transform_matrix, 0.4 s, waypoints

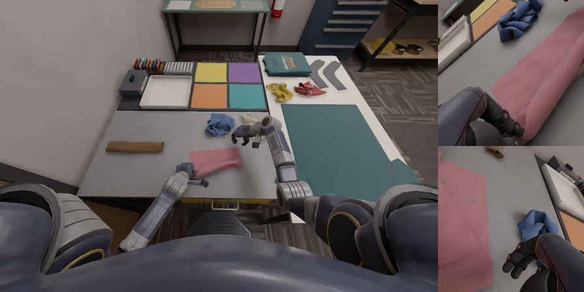R 535 -114 808, 0 0 -100, 43 90 0, 28, tips 15 26 124, 23 68 125, 6 68 126, -10 40 66, -22 39 60. L 347 139 795, 0 0 -100, -100 0 0, 0, tips 15 -38 126, 25 -49 125, 6 -50 127, -10 -42 56, -22 -41 51. Base. Head 0 60. Camera 99 0 1530, 50 0 -87, 0 -100 0
right matrix: -0.903 0.429 0.001 0.535 0.429 0.903 0.001 -0.114 0.000 0.001 -1.000 0.808; gripper: 0.028; thumb: 0.015 0.026 0.124; index: 0.023 0.068 0.125; middle: 0.006 0.068 0.126; ring: -0.010 0.040 0.066; little: -0.022 0.039 0.060
left matrix: 0.001 -1.000 0.000 0.347 -1.000 -0.001 -0.003 0.139 0.003 0.000 -1.000 0.795; gripper: 0.000; thumb: 0.015 -0.038 0.126; index: 0.025 -0.049 0.125; middle: 0.006 -0.050 0.127; ring: -0.010 -0.042 0.056; little: -0.022 -0.041 0.051
base: 0.000 0.000 0.000
head: 0.002 1.048

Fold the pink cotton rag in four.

right matrix: -0.903 0.429 0.000 0.535 0.429 0.903 0.001 -0.114 0.000 0.001 -1.000 0.808; thumb: 0.015 0.025 0.124; middle: 0.006 0.069 0.126; little: -0.021 0.039 0.060
left gripper: 0.030; thumb: 0.015 -0.024 0.124; index: 0.024 -0.069 0.126; middle: 0.006 -0.069 0.125; ring: -0.010 -0.041 0.063; little: -0.021 -0.039 0.059
head: 0.004 1.047
